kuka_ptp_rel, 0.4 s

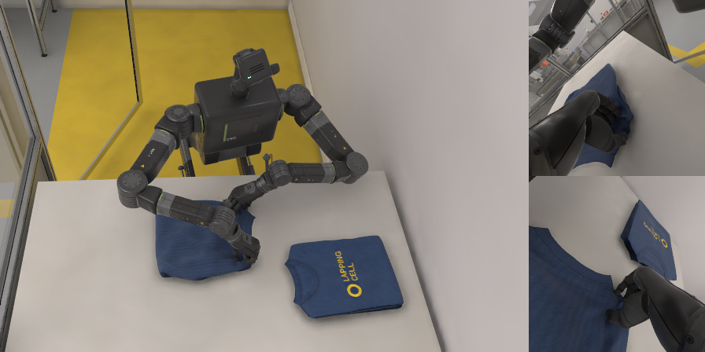R joints 99 44 -91 98 93 -58 -20, 533 -124 818, 6 -14 -99, 31 94 -12, 17, tips 15 23 125, 15 67 126, 6 43 74, -10 40 66, -21 39 59. L joints 76 26 -74 123 77 -60 -6, 320 -74 819, 0 -15 -99, 13 98 -15, 30, tips 15 -25 124, 21 -71 126, 4 -68 126, -12 -67 121, -28 -67 109. Torso joints 172. Base. Camera 1491 -526 2465, -59 27 -76, 33 94 8

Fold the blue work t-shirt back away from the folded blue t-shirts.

R: PTP_REL {A1 -0.11, A2 -0.07, A3 -0.04, A4 -0.08, A5 -0.07, A6 0.08, A7 -0.02}
R: GRIP(0.0)
R: SET_thumb({thumb_x -0.3, thumb_y -0.3, thumb_z -0.5})
R: SET_index({index_x 0.3, index_y -5.6, index_z -0.8})
L: PTP_REL {A1 -0.02, A2 0.06, A3 0.02, A4 -0.10, A5 0.11, A6 0.03, A7 -0.18}
L: GRIP(7.8)
L: SET_thumb({thumb_x 0.0, thumb_y -5.1, thumb_z 0.2})
L: SET_index({index_x -0.1, index_y -1.0, index_z -0.4})
L: SET_middle({middle_x -0.1, middle_y 6.8, middle_z -0.4})
L: SET_ring({ring_x 0.0, ring_y 6.5, ring_z 0.1})
L: SET_little({little_x 0.0, little_y 6.5, little_z 0.0})
